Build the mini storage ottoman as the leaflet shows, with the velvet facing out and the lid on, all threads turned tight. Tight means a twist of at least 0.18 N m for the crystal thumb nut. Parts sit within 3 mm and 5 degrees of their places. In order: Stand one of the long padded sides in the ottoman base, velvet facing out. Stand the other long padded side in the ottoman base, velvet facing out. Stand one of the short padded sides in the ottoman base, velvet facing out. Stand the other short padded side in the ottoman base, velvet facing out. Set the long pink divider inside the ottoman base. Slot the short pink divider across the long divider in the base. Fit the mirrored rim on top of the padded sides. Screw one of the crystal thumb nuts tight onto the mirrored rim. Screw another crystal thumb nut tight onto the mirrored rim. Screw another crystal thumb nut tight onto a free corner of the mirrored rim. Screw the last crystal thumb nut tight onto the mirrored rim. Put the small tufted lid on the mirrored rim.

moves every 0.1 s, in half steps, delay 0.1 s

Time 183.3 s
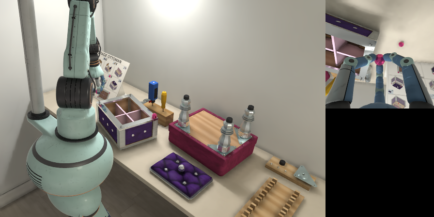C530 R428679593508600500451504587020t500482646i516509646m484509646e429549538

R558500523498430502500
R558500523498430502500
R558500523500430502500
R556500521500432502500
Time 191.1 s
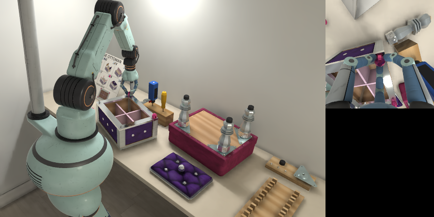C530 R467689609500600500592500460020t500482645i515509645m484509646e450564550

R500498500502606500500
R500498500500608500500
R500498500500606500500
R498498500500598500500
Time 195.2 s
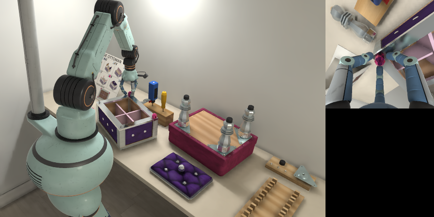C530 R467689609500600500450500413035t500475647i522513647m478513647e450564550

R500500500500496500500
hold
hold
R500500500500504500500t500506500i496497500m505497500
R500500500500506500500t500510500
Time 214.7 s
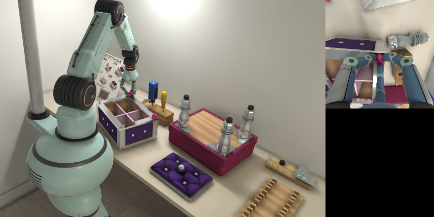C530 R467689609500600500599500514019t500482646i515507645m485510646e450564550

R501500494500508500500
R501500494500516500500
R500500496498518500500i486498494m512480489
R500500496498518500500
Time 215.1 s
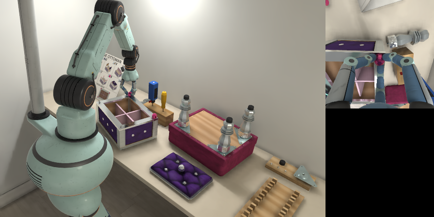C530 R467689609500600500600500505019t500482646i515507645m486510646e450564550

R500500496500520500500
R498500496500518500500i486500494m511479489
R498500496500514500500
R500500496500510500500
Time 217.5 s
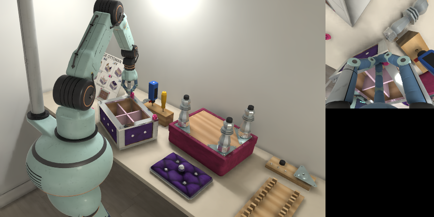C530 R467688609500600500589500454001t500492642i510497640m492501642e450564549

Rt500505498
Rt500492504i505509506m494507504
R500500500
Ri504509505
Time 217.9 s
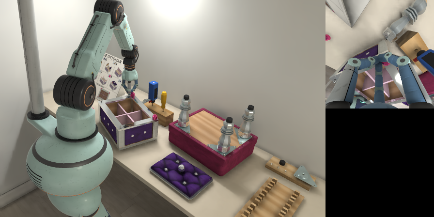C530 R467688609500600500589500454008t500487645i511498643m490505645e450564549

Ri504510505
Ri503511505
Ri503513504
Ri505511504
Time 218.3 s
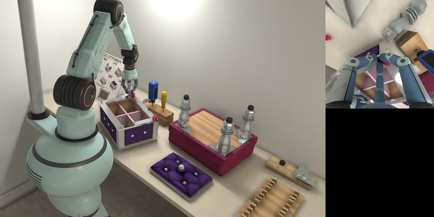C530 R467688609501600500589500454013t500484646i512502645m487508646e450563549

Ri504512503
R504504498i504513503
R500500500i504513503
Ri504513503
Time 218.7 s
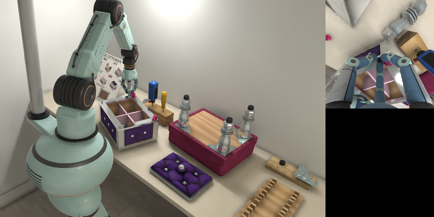C530 R466688609500600500589500454014t500484646i513506646m487508646e450563549

Ri503512503
R504502498
hold
R504504498500498500500t500490500i512515501m491505500
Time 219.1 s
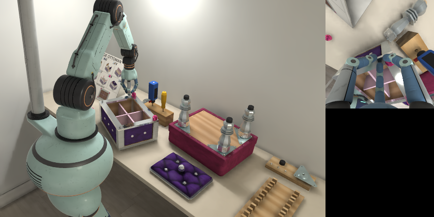C530 R466687609500600500589500454016t500484646i514510647m487508646e450563549

R506506497500496500500i514515501
R506506497500496500500i515514501
R506504497500494500500i509510500
R502500498500474500500
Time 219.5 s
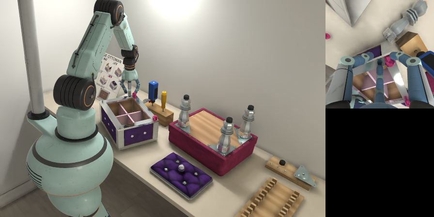C530 R467688609501600500590500457042t500474646i528523648m478513646e450564549

R500498500498434500500i496493499
R498500502498404500500i494490499
R500500502500396500500i494490499
R500500500500412500500
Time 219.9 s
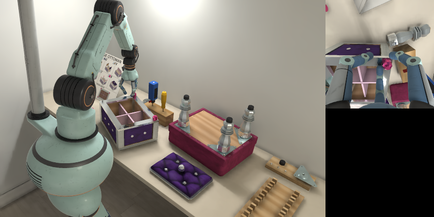C530 R467688609501600500598499519038t500474646i524515647m477512646e450564549

R500500500500456500500i498497500
hold
R502500502500498500500m503504500
Ri499500500
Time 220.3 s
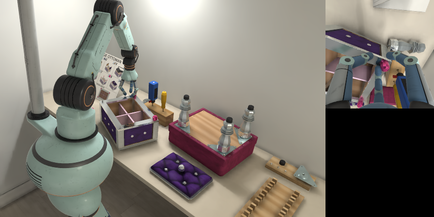C530 R467688608501600500592500538036t500474646i523513647m475509646e450564549

Rm504505500
R502500504500502500500t500510500i491495500m512499500
R500500504500506500500t500503499i495497498m507501499
R500500504500508500500t500509497i488493495m514497495
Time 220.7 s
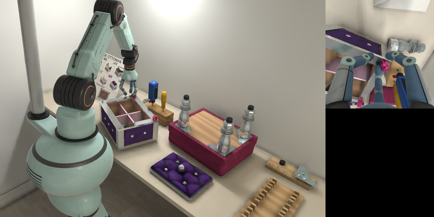C530 R467688608501600499593500537026t500480646i517510647m478508647e450564549

R500500504502506500500t500513494i483490491m522492490
R500500504502506500500t500515494i483490491m523492489
R500500502500508500500t500509496i489494494m514495493
R500500500500524500500t500504499i495497498m506498498
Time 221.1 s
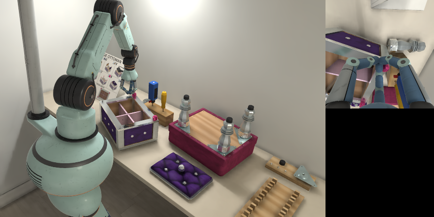C530 R467688609500600500595500532000t500491642i505502640m494502640e450564549

R500500500500556500500t500494505i508505506m493506506
R500500500500582500500t500493504i506504505m494505505
R500500500500588500500t500495504i507505505m494505505
R500500500500588500500t500498501m497502502
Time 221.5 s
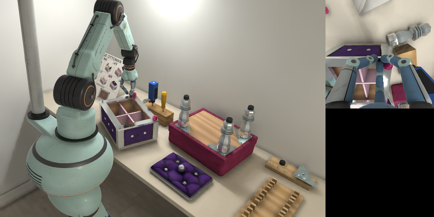C530 R467688609500600500598500480012t500485646i511506646m488507646e450564550

R500500500502590500500
R500500500502592500500
R500500498500590500500
R500502498500590500500
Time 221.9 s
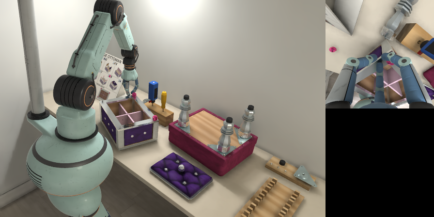C530 R466688609500600500563500422014t500485646i514503646m487508647e450564549

R502502496500590500500i500505501
R502502496500574500500i499508501
R501504494498536500500i500512502
R500504496498510500500i502513503
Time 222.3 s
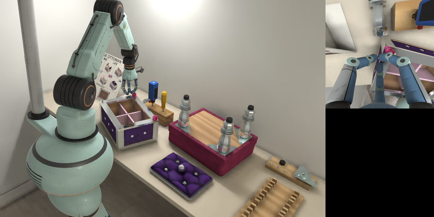C530 R466688609501600500518500402011t500485646i511500644m487508647e450564549

Ri505512504
R502500500i507512505
R502500500500498500500i509511506
R502502500i510509506
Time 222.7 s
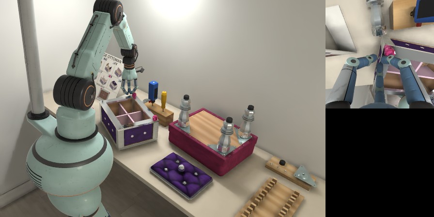C530 R466687610501600500517500401012t500485646i507509644m487508647e449563549

Ri512508505
Ri512508505
R502500500500500500500i513508505
Ri514507505
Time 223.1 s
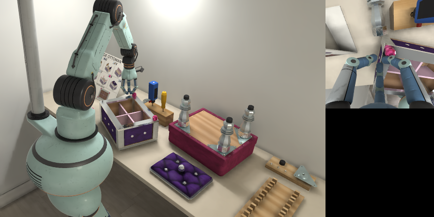C530 R466687610501600500517500401013t500485646i508511645m487508647e449563549

Ri514506505
hold
Rt500499500i516506505m499501500
R504506498500496500500t500490500i525510503m491505500
R504508496500494502500i527511503
R506508497500492502500i529511503
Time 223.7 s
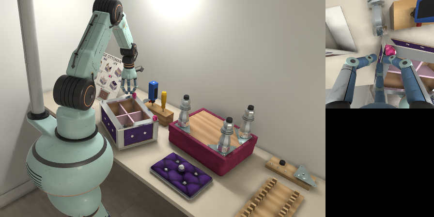C530 R466687610501600500518500402022t500479646i511512645m483510647e449563549

R508508497500490500500i529511504
R508508499500468500500i530511505
R508506499498432500500i532511506
R510508501498408500500i533510507
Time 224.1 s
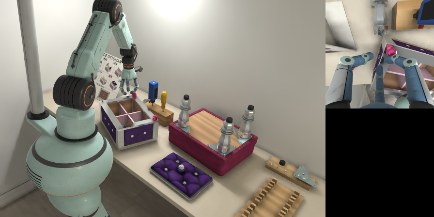C530 R465687609501600500535500406031t500475646i514515642m478513647e449563549

R510510503500402502500i535507507
R508512503500402502500i534509507
R506512501498400502500i522507504
R502502500498402500500i487495499
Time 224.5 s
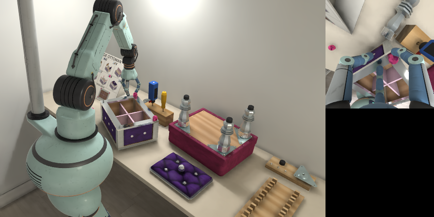C530 R467688610501600500588499453051t500475646i545521650m478513647e450564550

R498500500500404500500i477491497
R498500500500430500500i478493497
R500500500500468500500
Ri495498499
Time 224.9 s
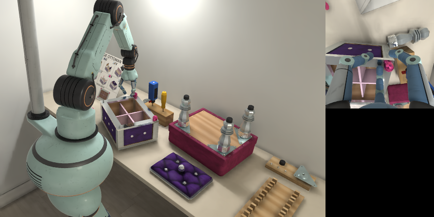C530 R466688609501600500599499510037t500475646i525514647m478513647e450564550

hold
Ri498499500m501499500
R500500500500502500500t500510500i495497500m505498500
R500500500500504500500
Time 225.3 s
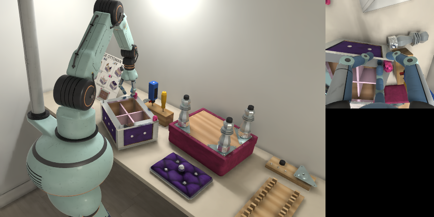C530 R466688609501600500599499510032t500477646i521512647m479512647e450564550

R500500500500506500500t500504500i495497500m505497500
R500500500500508500500t500503500i495497500m504497500
R500500500500506500500t500501500i499499499m501499499
R500500500500506500500t500505498i494497497m505497497
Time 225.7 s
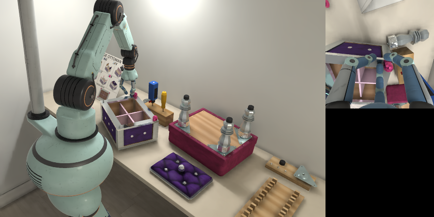C530 R466688609501600500600499506019t500484646i516509647m484509647e450564550

R500500500500532500500t500501500i498499499m502499499
R500500500500570500500t500505498i492495497m508496497
R500500500502594500500t500509495i487492493m513493493
R500500500502598500500t500513493i484491490m516491490
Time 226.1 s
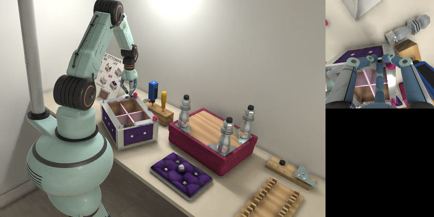C530 R466688610501600500592499461003t500490644i508504643m492505643e450564550

R500500500502600500500t500495502i505503503m494503503
R500500500500598500500t500493504i507505505m493504505
R500500500500598500500
R500500500502600500500i504503502
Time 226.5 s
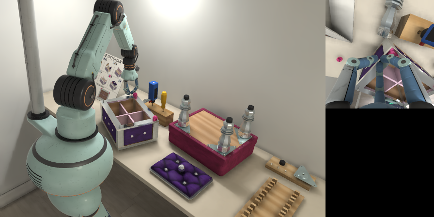C530 R466688610501600500540500408010t500486646i511503645m488507646e450564550

R500502496500574500500i503506502
R502504496500532500500i504507503
Ri505506503
Ri507506503
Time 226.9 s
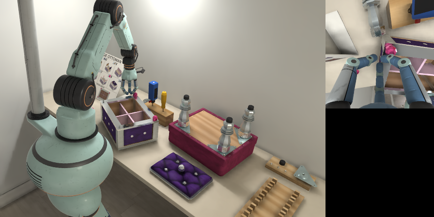C530 R466688610501600500508500400011t500485646i509507645m487507646e450564550

R500500500500500500500i508505503
Ri509503503
Ri508502503
hold
Ri508500503
Rt500490500i518505502m491506500
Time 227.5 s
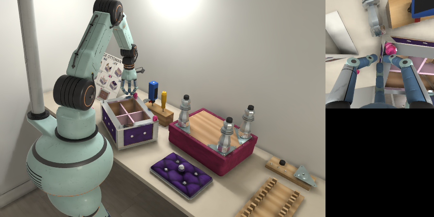C530 R466688610501600500507500400014t500485646i512510646m487507646e449564550

R504504500500494502500i520506501
R504504500500490502500i521506501
R506504501500490500500t500497500i521505503
R506504501500474500500i521504504
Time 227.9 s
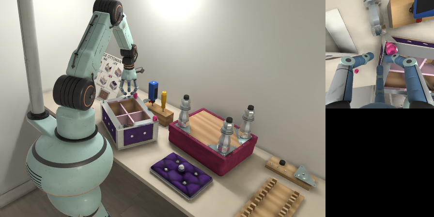C530 R466688609501600500511500401031t500475646i516514644m479513646e449564550

R506506501500436500500i522504504
R508506503500406500500i523504505
R508506505500394502500
R507508507500394502500i527501507
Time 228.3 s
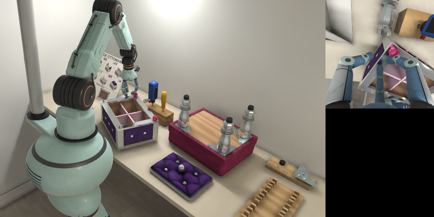C530 R466687609501600500564499424032t500475646i516515643m478513646e449563549

R508512505498394502500i527502506
R504506502498396500500i510501502
R500500500500398500500i489497498
R498500498500418500500i483496498
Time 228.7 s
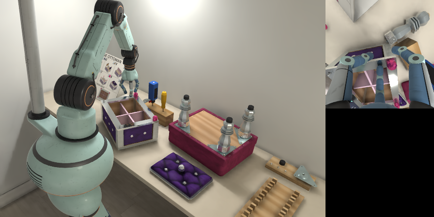C530 R467689610501600500600499492045t500475646i537516649m478513646e450564550

R500500500500458500500i485497498
hold
hold
hold
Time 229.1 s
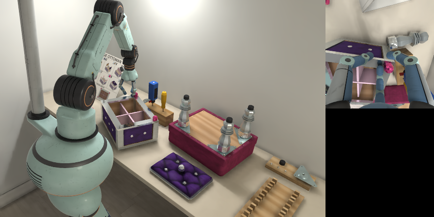C530 R467689610501600500599499511035t500475646i523513647m478513646e450564550

R500500498500504500500t500510500i494497499m508495500
R500500498500506500500
R500500500500506500500t500505500i495497500m504497500
R500500500500506500500t500503500i496498500m503498500
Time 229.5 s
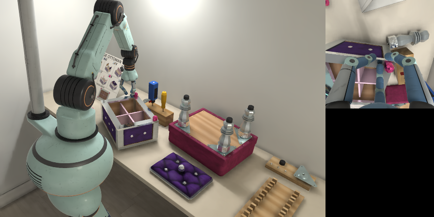C530 R467689609501600500600499507021t500483647i518510646m485509646e450564550

R500500500500506500500i496498500
R500500500500514500500t500503499i497498499m503498499
R500500500500546500500t500507497i492495496m509495496
R500500500500582500500t500499500i499499500m501500500
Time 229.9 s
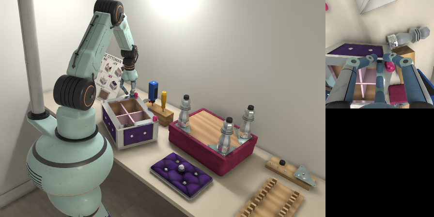C530 R467689609501600500599499489012t500487646i513507645m488507645e450564550

R500500500502598500500t500498501
R500500500502598500500m496502502
R500500500502600500500
R500500500500600500500
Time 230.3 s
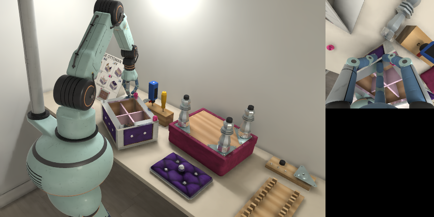C530 R467689610501600500566500425014t500485646i514506646m487508646e450564550

R500500498500602500500
R500502496500594500500i500504501
R500504496500558502500i502506502
Ri502507503
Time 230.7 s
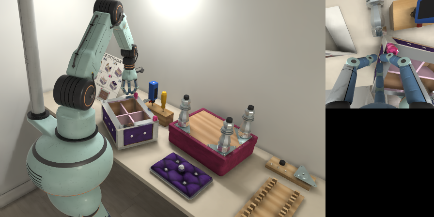C530 R466688609501600500509500400012t500485646i511505645m487508646e450564550

Ri504507503
R502502500500500500500
Ri505504502
Ri506502502
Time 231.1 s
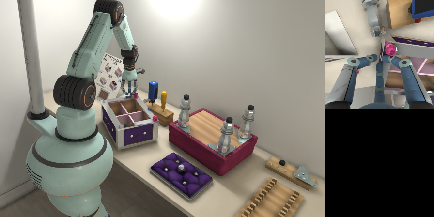C530 R466688609501600500507500400014t500485646i511511646m487508646e450564550

Rt500494500i511504502m495503500
R498498500t500488500i518507501m490506500
R496492500i520508501
R496476502500498500500i519506501
R496462502500494500500i515503501
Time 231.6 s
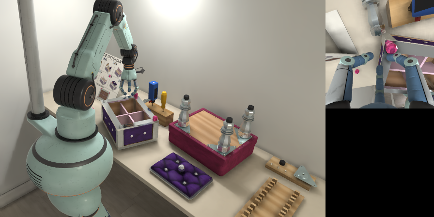C530 R466686609501600500507500400040t500473647i525519647m478513646e449563549

R500468502500472500500i510499500
R506482501500446500500i499497500
R510492499500434500500i492496500
R512498497500430502500i490496500
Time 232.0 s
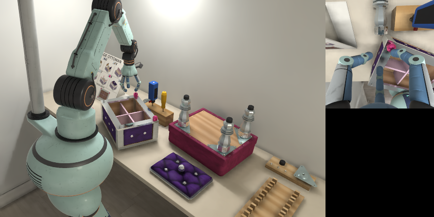C530 R467681609501600500540500409043t500473646i531516647m477514646e449560547

R514500497498428502500
R514500499498430500500
R514500499500428500500
R512502497500428500500
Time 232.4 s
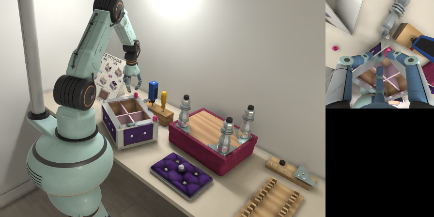C530 R470681609500600500582500443038t500473646i524514647m477514646e451560546

R514500497500428500500
R514500497500428500500
R514500497500428500500
R512500497500428500500
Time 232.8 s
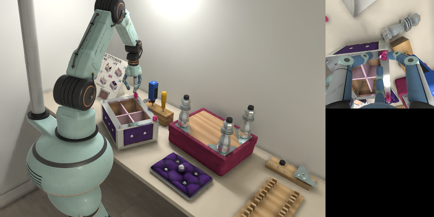C530 R473681608500600500600500494038t500473646i524514647m477514646e452561546

R512500499500428500500
R514504499500432500500
R510518499500450500500
R506530499500470500500
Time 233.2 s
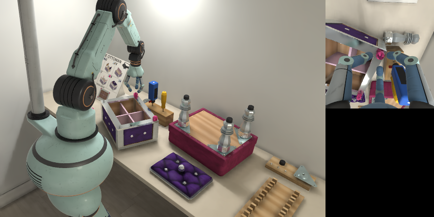C530 R475683608500600500591500541038t500473646i524514647m477514646e454562547

R502532500500486500500
R500528500
R500518500
R500506500500500500500
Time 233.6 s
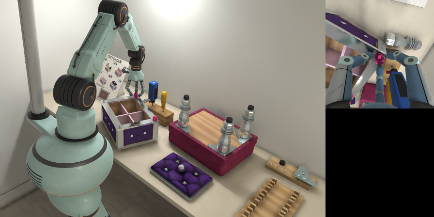C530 R476689608500600500588500547038t500473646i524514647m477514646e455565549

hold
hold
R500500500500502500500t500506500i494497500m505497500
R500500498500506500500t500503500i497499499m501499500
R500500498500506500500t500506498i492495496m507496497
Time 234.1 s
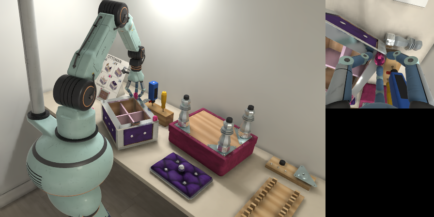C530 R476689608500600500589500546033t500476647i521512647m479512646e455565549

R500500500500506500500t500505500i495497500m504498500
R500500500500506500500i498498501
R500500500500508500500i503502501
R500500500500514500500t500498500m503498500
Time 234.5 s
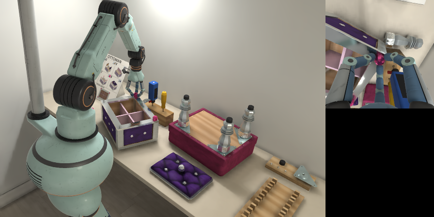C530 R476689608500600500591500541024t500481647i518510647m483510646e455565549

R500500500500518500500t500498500m504498500
R500500500500520500500t500504498i494497498m504497498
R500500500500520500500t500509497i488493496m508495496
R498500500500520500500t500513495i484491493m513492492
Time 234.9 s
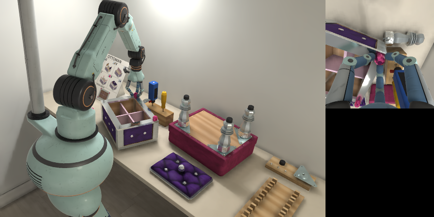C530 R476689608500600500596500528022t500481646i518510646m485509646e455565549

R498500502500520500500t500510496i489493495m510493494
R500500502500520500500
R500500502500520500500i488493494m510491494
R500500502500520500500t500511495i486493493m511490493
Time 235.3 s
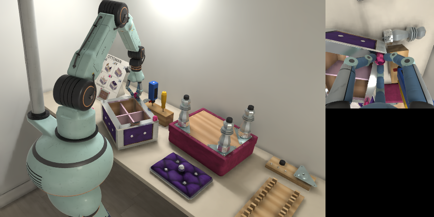C530 R476689608500600500599500513020t500482646i517509646m486510646e455565549

R500500502500520500500t500512495i483493492m512488492
R500500502500516500500t500513494i482493491m512487491
R500500502500510500500
R500500502500506500500i482494492
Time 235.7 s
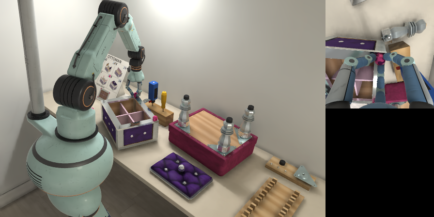C530 R476689608500600500600500501020t500482646i517508645m487511645e455565549

R500500500500508500500
R500500500500508500500i483496492m512485491
R500500500500508500500
R500500500500508500500
